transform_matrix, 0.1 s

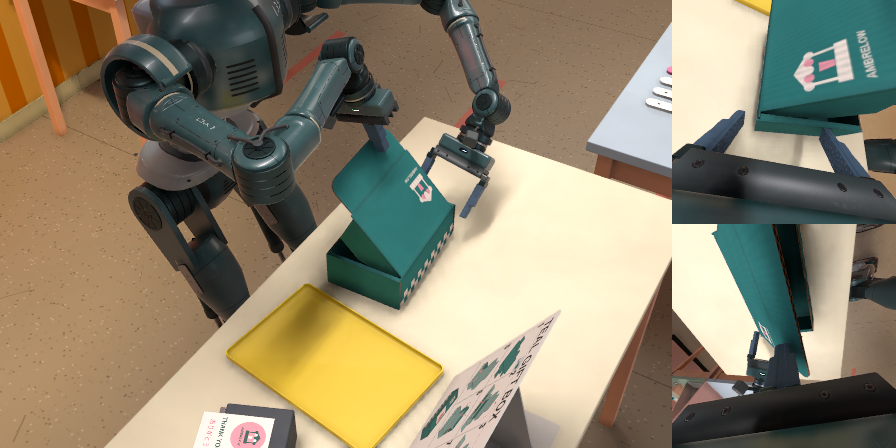R 357 44 230, 26 21 -94, -96 0 -26, 0. L 448 129 72, -15 -67 -73, -99 8 12, 104. Base. Camera 989 -1040 1179, -42 61 -68, 84 54 -3
right matrix: 0.051 -0.964 0.259 0.357 -0.977 0.005 0.211 0.044 -0.205 -0.264 -0.942 0.230; gripper: 0.000
left matrix: 0.023 -0.989 -0.149 0.448 -0.738 0.084 -0.669 0.129 0.674 0.125 -0.728 0.072; gripper: 0.104
base: 0.000 0.000 0.000

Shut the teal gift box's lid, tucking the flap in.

right matrix: 0.049 -0.983 0.177 0.327 -0.966 -0.002 0.257 0.059 -0.252 -0.183 -0.950 0.186; gripper: 0.001
left matrix: 0.018 -0.990 -0.137 0.449 -0.742 0.079 -0.666 0.128 0.670 0.114 -0.733 0.069
